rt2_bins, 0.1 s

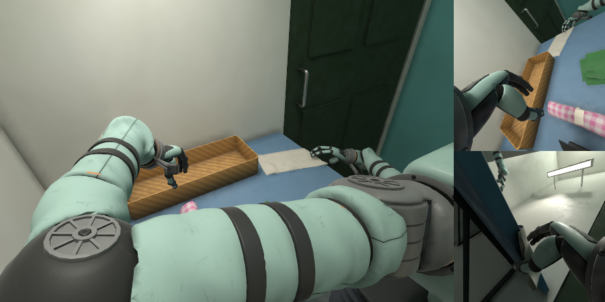R 555 -149 774, 48 77 -42, 11 43 90, 49, tips 13 8 105, 18 70 106, 4 70 106. L 447 409 1001, 7 -5 -100, -77 64 -9, 40, tips 13 -13 104, 18 -66 105, 3 -65 105. Base. Camera -24 461 1370, 77 -30 -56, -41 -91 -8

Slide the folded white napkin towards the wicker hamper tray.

0 128 128 129 128 128 128 98 128 128 128 128 128 128 128 128 128 128 128 128 128 128 128 128 128 128 128 128 128 128 128 128 128 128 128 128
